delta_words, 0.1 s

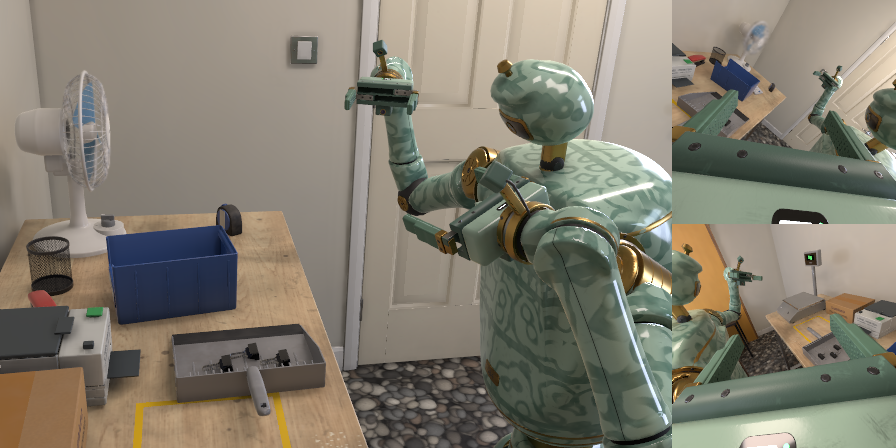R 97 336 1434, -18 7 -98, -98 1 18, 110. L 156 324 886, -51 7 86, 78 -38 50, 110. Camera 1585, 2 38 93, 100 -4 0

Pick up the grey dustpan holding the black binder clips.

R right 2 down 2 away 1 tipaway 0 L right 2 down 1 away 1 tipaway 0
